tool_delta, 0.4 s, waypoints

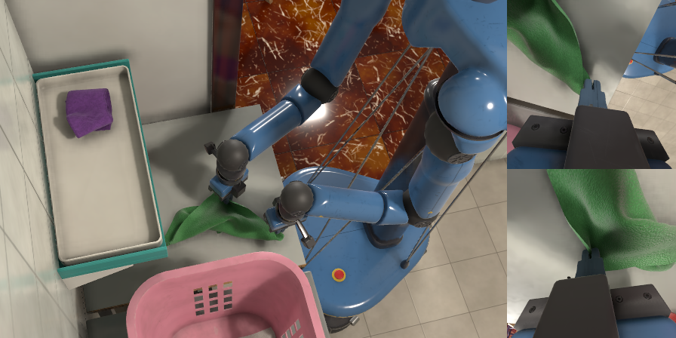R 34 1649 730, -4 100 -4, -70 -6 -71, 3. L 169 1622 637, -8 99 8, 93 5 37, 2. Base. Camera 2514, 6 90 44, 100 -6 0

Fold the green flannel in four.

R499502503500500500497 L500499500500500500499 B500500500
